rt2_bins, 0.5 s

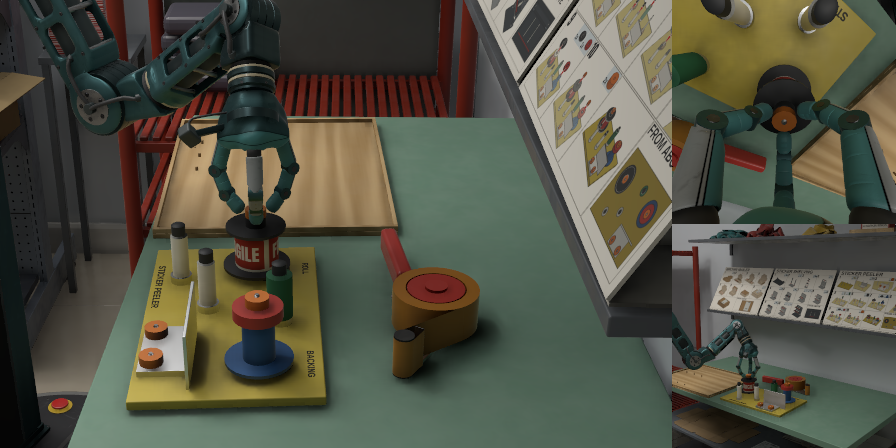R 493 -87 110, 0 0 -100, -43 90 0, 33, tips 0 -23 151, 22 13 152, -22 12 152. Base. Camera 1012 -1202 688, -31 84 -44, 94 35 1

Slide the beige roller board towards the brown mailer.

0 126 137 150 128 128 135 193 128 127 128 128 128 129 128 128 128 128 128 128
